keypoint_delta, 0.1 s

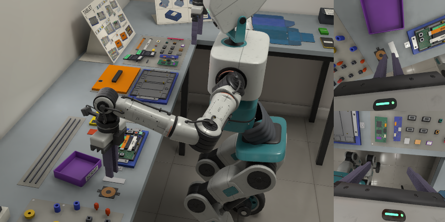R 162 762 1887, 0 100 0, 26 0 96, 128. L -160 847 971, 1 100 -1, 43 0 90, 17. Base. Camera 1726, 1 54 84, 100 -2 0

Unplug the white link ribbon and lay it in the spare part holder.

R500500500 L504499512504500498494500504 B500500500
